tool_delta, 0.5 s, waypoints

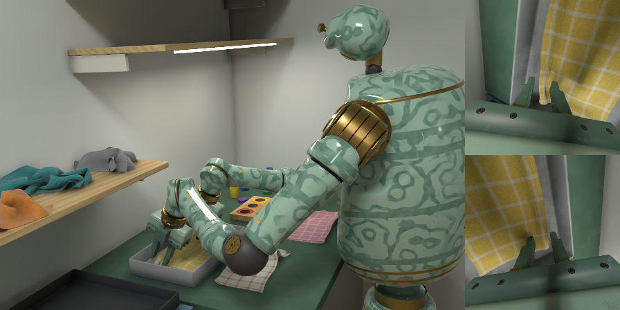R -145 550 1298, -38 90 19, -82 -43 39, 30. L -223 550 1136, -38 91 19, 81 42 -40, 30. Base. Camera 579, -1 24 97, 100 5 0

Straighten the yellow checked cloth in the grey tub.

R500506501501500500501 L500495502499500500501 B500501500
